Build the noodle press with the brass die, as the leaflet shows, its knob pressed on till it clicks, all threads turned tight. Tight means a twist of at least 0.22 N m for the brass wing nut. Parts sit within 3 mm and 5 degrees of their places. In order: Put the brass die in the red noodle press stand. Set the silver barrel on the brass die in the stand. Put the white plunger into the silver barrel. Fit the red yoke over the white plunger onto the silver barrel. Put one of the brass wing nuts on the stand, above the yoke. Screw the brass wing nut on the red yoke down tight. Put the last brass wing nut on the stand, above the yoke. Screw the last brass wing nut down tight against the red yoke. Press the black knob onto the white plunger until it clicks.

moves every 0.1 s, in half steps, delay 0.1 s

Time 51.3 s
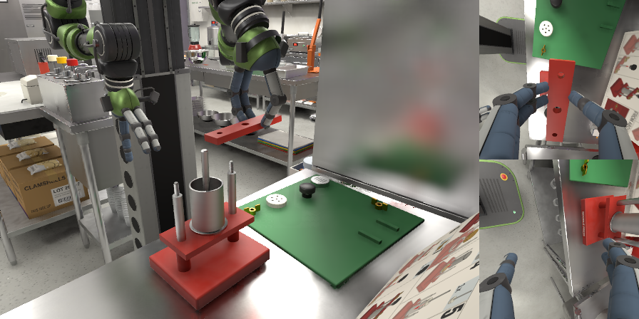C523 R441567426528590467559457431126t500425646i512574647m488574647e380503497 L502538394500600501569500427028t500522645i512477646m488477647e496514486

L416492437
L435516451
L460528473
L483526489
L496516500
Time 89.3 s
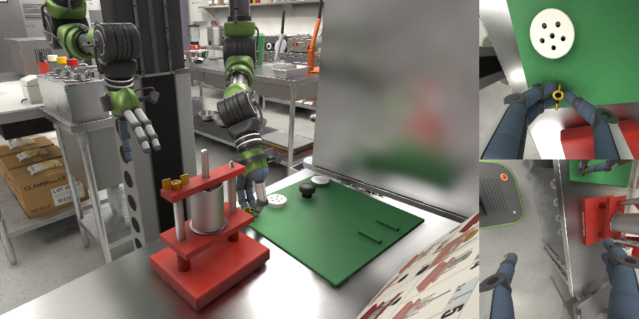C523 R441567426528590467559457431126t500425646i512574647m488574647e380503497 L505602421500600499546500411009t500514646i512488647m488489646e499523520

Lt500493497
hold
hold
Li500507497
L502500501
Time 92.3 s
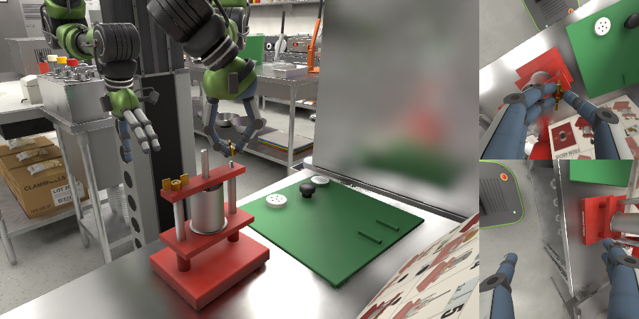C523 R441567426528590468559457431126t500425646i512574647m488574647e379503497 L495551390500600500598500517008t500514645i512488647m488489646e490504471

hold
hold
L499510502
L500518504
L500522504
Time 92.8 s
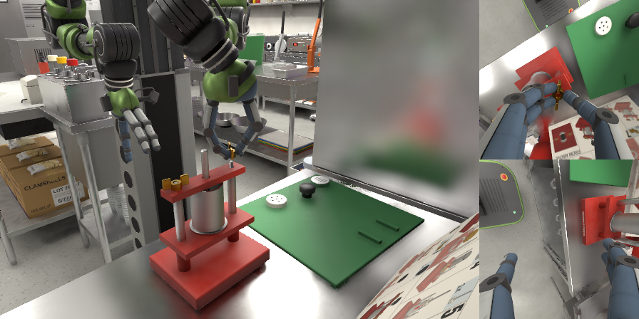C523 R441567426528590468559457431126t500425646i512574647m488574647e380503497 L495553390500600500599500517008t500514645i512488647m488489646e490504472

L500518504
hold
L501504503
Lm500507497
hold
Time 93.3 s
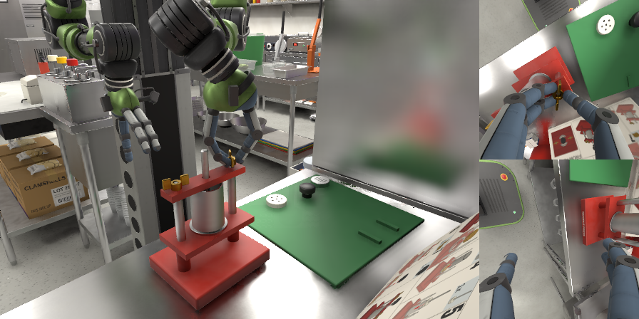C523 R441567426528590468559457431126t500425646i512574647m488574647e380503497 L495556390500600500599500517008t500514645i512488647m488490646e490504472

hold
hold
L500498504
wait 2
L500498504500516500500
L501500503500532500500
L501500503500544500500
L499500502500544500500t500494498i500506498m500504498
L498500504500532500500t500498500i500502500m500501500
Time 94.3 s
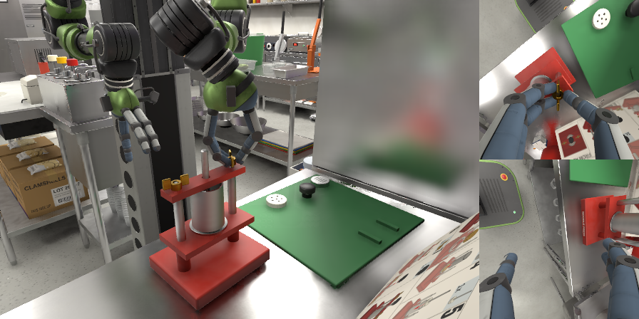C523 R441567426528590468559457431126t500425646i512574647m488574647e379503497 L495556389500600501600500496007t500514645i512488647m488491645e491507475

Lt500501500i500499500m500499500
L500500504t500502500i500498500m500497501
Lt500503499i500497499m500496500
Lt500504500i500496500m500495500
L501498503t500512500i500488500m500485500
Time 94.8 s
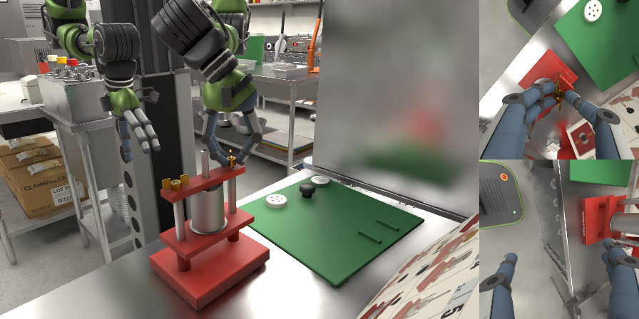C523 R441567426528590468559457431126t500425646i512574647m488574647e380503497 L494556390500600501599500488013t500517645i512486646m488487646e491508476

Lt500509500i500489500m500487500
hold
Lt500502500m500497500
hold
hold
L489490503498516499500
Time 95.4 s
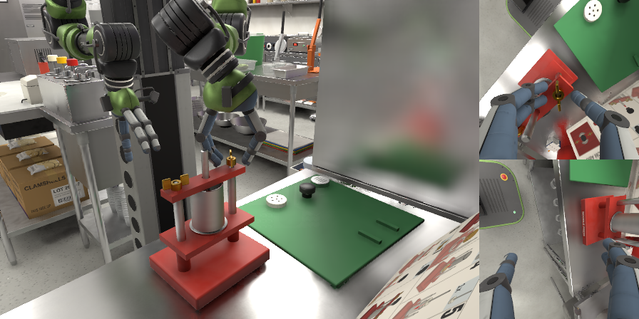C523 R441567426528590468559457431126t500425646i512574647m488574647e380503497 L495556390500600501599500489035t500527645i512474646m488474646e491508476

L479484501497532501500
L468486493499542502500
L463492488500546500500
L456496498500546500500
L452498516500544500500
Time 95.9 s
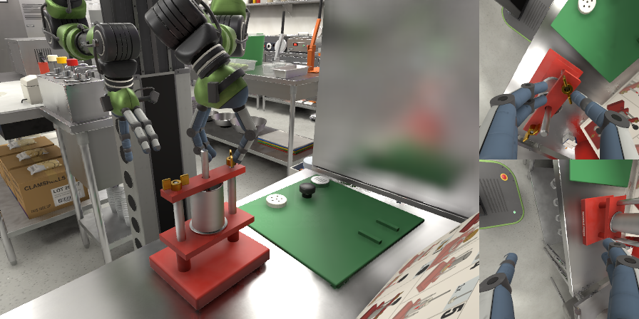C523 R441567426528590467559457431126t500425646i512574647m488574647e380503497 L489554388500600500594500465037t500529646i512474646m488474646e489509479

L460500538499532502500
L477500553500520500500t500497499
L504500558t500496499
L528500550
L548500529t500496500
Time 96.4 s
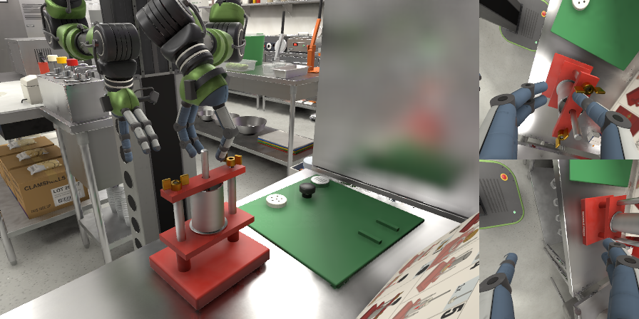C523 R441567426528590468559457431126t500425646i512574647m488574647e379503497 L484554396500600500585500447036t500528645i512474646m488474646e490514489

L556500504
L547500474t500501501
L530500455
L499500448t500505501
L475500452t500506501
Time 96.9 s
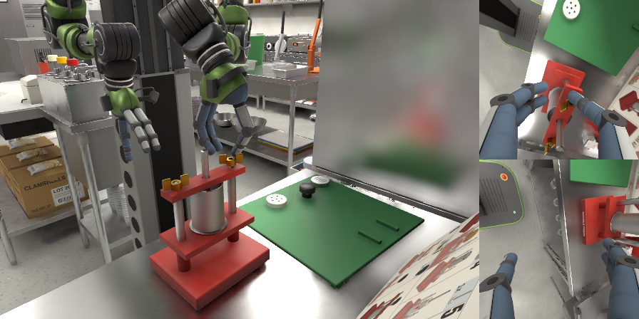C523 R441566426528590467559457431126t500425646i512574647m488574647e379503497 L493554394500600501585500447030t500522645i512474646m488474646e492513485

L454500472t500506501
L444500496t500503501
L451498526
L467498548
L498498557t500497499
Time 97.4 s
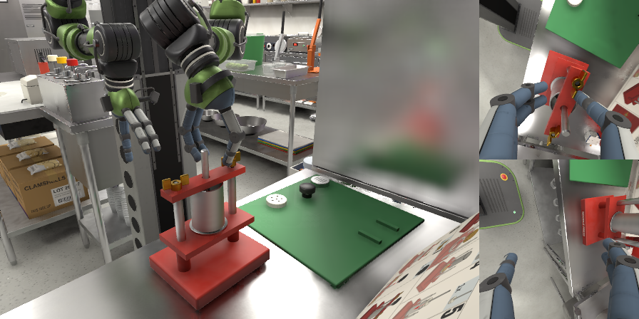C523 R441567426528590468559457431126t500425646i512574647m488574647e380503497 L484554392500600500585500447040t500532647i512474646m488474646e489512484

L525500553t500495499
L547500531t500495499
L555500506t500497499
L548500477
L533502458
